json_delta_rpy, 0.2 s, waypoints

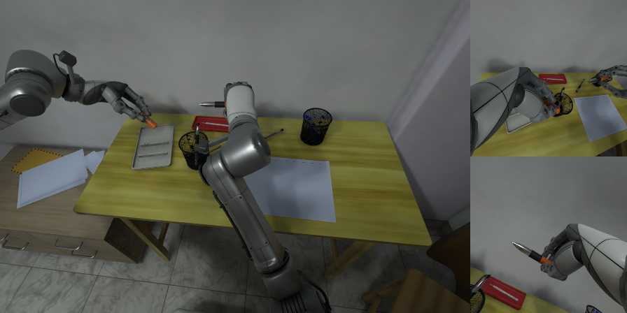R 697 -83 221, 69 27 -67, 69 3 72, 9, tips 16 36 133, 25 61 135, 5 62 135, -10 70 131. L 627 141 221, -20 -73 -66, -95 -3 31, 8, tips 17 -38 133, 25 -58 134, 6 -65 135, -11 -47 60. Base. Camera 199 -199 627, 61 14 -78, 16 -99 -6

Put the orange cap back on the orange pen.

{"right": {"position": {"x": -0.4, "y": 0.0, "z": 0.2}, "rotation": {"roll": 7.0, "pitch": 1.0, "yaw": -3.2}, "grip": 0.00, "thumb": {"thumb_x": 7.8, "thumb_y": 39.1, "thumb_z": -19.8}, "index": {"index_x": -4.7, "index_y": -22.2, "index_z": -11.3}, "middle": {"middle_x": 0.3, "middle_y": -14.5, "middle_z": -6.5}, "ring": {"ring_x": 0.1, "ring_y": 0.0, "ring_z": 0.0}}, "left": {"position": {"x": 9.8, "y": -11.2, "z": 13.0}, "rotation": {"roll": -3.6, "pitch": 4.1, "yaw": 7.4}, "grip": 0.00, "thumb": {"thumb_x": -2.1, "thumb_y": -15.4, "thumb_z": -5.7}, "index": {"index_x": -1.1, "index_y": 4.3, "index_z": -1.4}, "middle": {"middle_x": -0.2, "middle_y": 10.2, "middle_z": -4.8}, "ring": {"ring_x": 0.0, "ring_y": 0.6, "ring_z": 0.4}}, "base": {"forward": 0.1, "left": 0.0, "turn_left": 0.0}}
